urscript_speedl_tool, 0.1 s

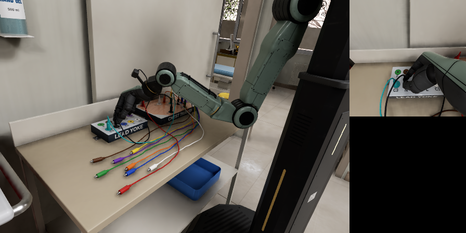R -192 354 751, -42 83 -38, -53 11 84, 0, tips 17 43 149, 22 68 150, 8 54 76, -13 52 67. Base. Camera 424, 4 40 92, 100 -9 0

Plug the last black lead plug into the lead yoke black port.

speedl(in_tool([-0.016, 0.002, 0.018, 0.00, 0.00, 0.00]), a=5)
rq_move(254)
set_thumb([0.000, 0.000, 0.000])
set_index([0.000, 0.000, 0.000])
set_middle([0.000, 0.000, 0.000])
set_ring([0.000, 0.000, 0.000])
set_base([0.000, 0.000, 0.00])
